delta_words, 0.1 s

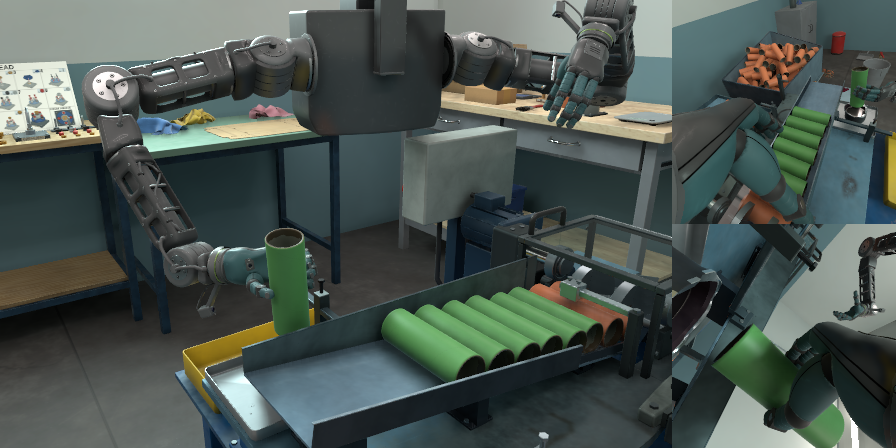R -78 395 829, 47 -9 -88, 88 -8 48, 53, tips 15 11 125, 20 79 126, 4 80 125, -13 80 121. L 394 161 1070, -39 91 12, 21 -4 98, 96, tips 15 12 123, 21 -106 124, 4 -106 125, -13 -107 122. Base. Camera 739, 0 33 94, 100 1 0

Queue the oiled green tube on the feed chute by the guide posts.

R right 11 up 16 near 13 tipaway 10 ccw 12 close 15t500515499i500491499m500495499r500498500 L right 0 B500500500
